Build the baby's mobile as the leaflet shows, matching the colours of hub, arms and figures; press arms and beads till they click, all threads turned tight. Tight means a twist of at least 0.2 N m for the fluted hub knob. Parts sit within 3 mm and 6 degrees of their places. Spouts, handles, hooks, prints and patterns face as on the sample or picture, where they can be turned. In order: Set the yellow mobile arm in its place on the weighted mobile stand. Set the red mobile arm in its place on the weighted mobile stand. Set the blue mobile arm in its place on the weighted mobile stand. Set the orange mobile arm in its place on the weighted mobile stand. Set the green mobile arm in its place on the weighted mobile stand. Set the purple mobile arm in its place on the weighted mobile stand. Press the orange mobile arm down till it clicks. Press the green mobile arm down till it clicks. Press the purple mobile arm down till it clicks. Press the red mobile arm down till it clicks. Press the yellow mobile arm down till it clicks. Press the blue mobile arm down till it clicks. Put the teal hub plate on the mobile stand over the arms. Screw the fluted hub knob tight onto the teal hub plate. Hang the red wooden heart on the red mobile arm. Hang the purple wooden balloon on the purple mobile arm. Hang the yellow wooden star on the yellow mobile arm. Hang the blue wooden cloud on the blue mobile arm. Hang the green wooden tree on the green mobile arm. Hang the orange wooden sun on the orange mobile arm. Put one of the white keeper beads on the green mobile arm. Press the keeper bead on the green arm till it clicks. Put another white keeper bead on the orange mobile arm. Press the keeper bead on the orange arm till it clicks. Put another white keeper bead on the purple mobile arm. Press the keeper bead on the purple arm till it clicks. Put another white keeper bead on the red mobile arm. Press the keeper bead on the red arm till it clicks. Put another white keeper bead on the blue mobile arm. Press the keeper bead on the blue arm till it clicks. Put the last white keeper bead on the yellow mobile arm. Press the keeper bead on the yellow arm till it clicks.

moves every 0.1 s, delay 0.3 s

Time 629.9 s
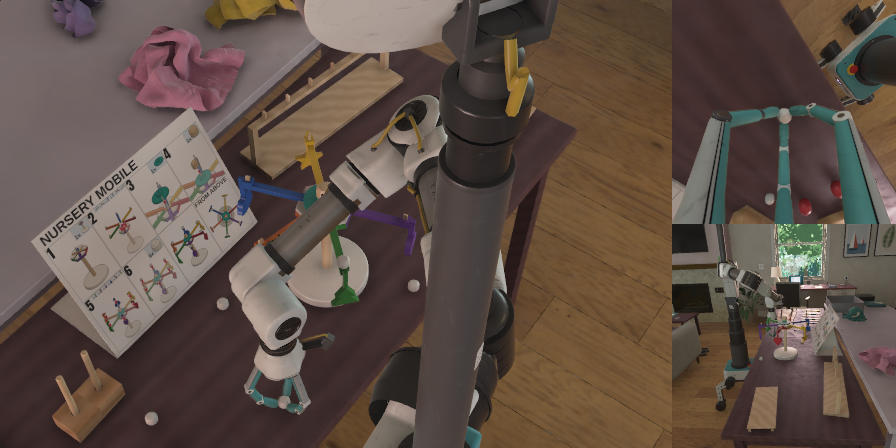C552 R478886451499600500473500404017t500486698i513508699m486508699e537770501

R496435525
R495437529
R494439533500499499500
R493442538
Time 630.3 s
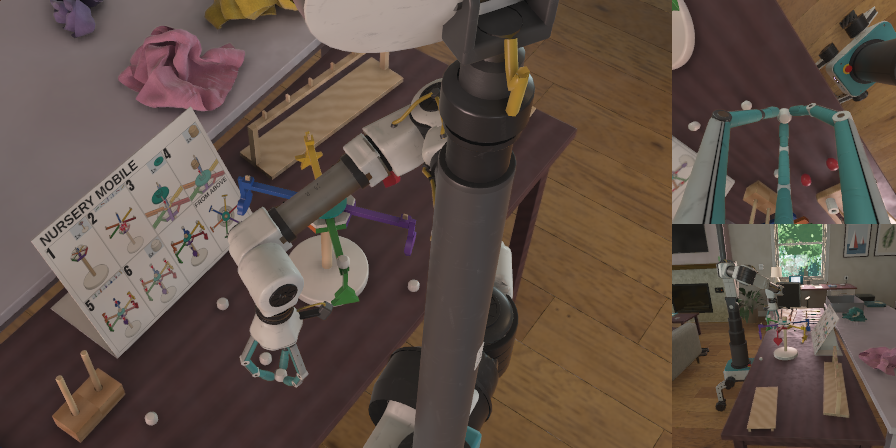C552 R477869454499600500473500404017t500486698i513508699m487508699e545761502

R492445542500498500500
R491448546
R491451549
R491452550501499499500
